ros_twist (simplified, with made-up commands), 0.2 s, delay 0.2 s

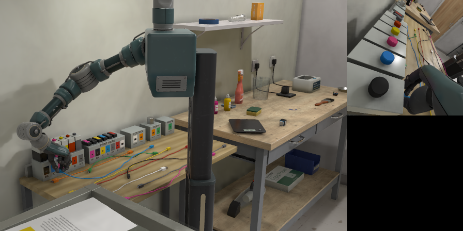R 458 -124 52, -1 -7 -100, -88 -47 4, 4, tips 13 36 124, 26 54 126, 6 56 125, -10 43 56, -22 41 51. Base. Camera 174 1429 746, -11 -95 -29, -99 11 2

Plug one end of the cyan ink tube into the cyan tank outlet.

twist: {linear: {x: 0.021, y: -0.019, z: 0.000}, angular: {x: 0.01, y: 0.01, z: -0.05}}
gripper: {position: 0.000}
thumb: {thumb_x: 0.000, thumb_y: 0.000, thumb_z: 0.000}
index: {index_x: 0.000, index_y: 0.000, index_z: 0.000}
middle: {middle_x: 0.000, middle_y: 0.000, middle_z: 0.000}
ring: {ring_x: 0.000, ring_y: 0.000, ring_z: 0.000}
little: {little_x: 0.000, little_y: 0.000, little_z: 0.000}
cmd_vel: {linear: {x: 0.000, y: 0.000}, angular: {z: 0.00}}
